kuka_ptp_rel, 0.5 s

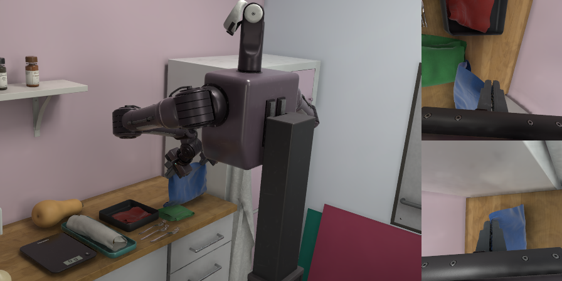R joints 4 66 -37 123 -18 -69 -12, 473 -315 1065, 63 -31 -71, -77 -11 -63, 2. L joints 72 2 -103 90 -59 -59 76, 484 -114 1051, 66 -13 -74, 75 4 66, 2. Torso joints 941. Base. Camera -739 1156 1708, 60 -75 -27, -77 -64 6

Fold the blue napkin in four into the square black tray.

R: PTP_REL {A1 -4.79, A2 -2.38, A3 4.58, A4 0.29, A5 -6.36, A6 -1.80, A7 2.98}
R: GRIP(3.0)
L: PTP_REL {A1 -2.54, A2 0.15, A3 1.07, A4 0.70, A5 -2.29, A6 0.98, A7 0.98}
L: GRIP(2.6)
